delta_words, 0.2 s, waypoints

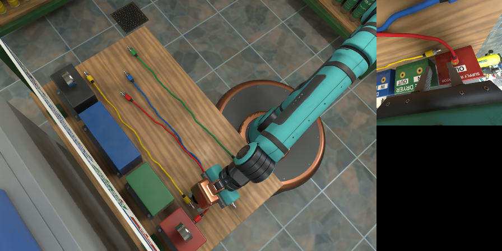R 100 922 78, -60 70 -38, 53 -1 -85, 38. Camera 990, 7 94 32, 100 -8 0

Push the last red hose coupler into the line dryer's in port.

R left 37 up 1 away 62 tipaway 1 cw 12
